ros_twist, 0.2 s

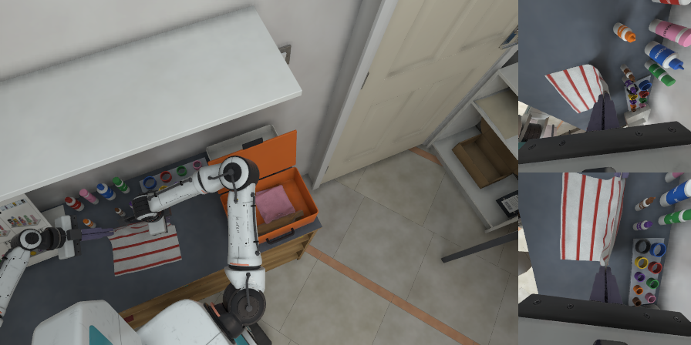R 459 -205 116, 14 -7 -99, 88 -44 16, 2. L 551 -25 115, -11 -59 -80, 87 -45 21, 2. Base. Camera -13 -242 1281, 31 -26 -91, -65 -76 -1

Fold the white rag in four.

right_twist: {linear: {x: -0.078, y: 0.035, z: -0.024}, angular: {x: 0.00, y: 0.00, z: 0.00}}
right_gripper: {position: 0.003}
left_twist: {linear: {x: -0.062, y: 0.034, z: -0.030}, angular: {x: -0.12, y: 0.03, z: -0.03}}
left_gripper: {position: 0.003}
cmd_vel: {linear: {x: 0.000, y: 0.000}, angular: {z: 0.00}}
